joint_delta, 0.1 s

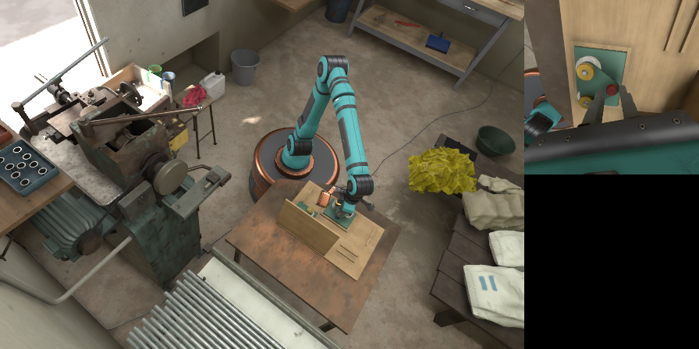R joints -45 1 107 0 72 116, 479 415 884, 0 0 -100, 95 32 0, 28. Base. Camera 1303 383 2077, -52 -25 -82, -58 80 13

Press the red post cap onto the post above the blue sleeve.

R500502508500490500500 B500500500
